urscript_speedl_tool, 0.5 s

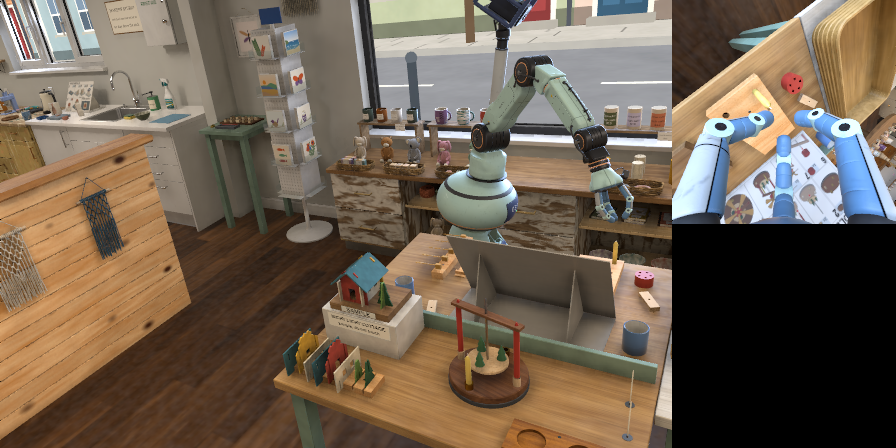R 746 808 1531, 16 87 -47, -11 -46 -88, 27, tips 0 -22 146, 19 11 146, -18 10 146. Base. Camera 987, -6 42 91, 99 14 0

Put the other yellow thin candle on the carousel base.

speedl(in_tool([0.000, 0.000, 0.000, 0.00, 0.00, 0.00]), a=5)
rq_move(206)
set_thumb([0.000, 0.000, 0.000])
set_index([0.000, 0.000, 0.000])
set_middle([0.000, 0.000, 0.000])
set_base([0.034, -0.002, -0.049])
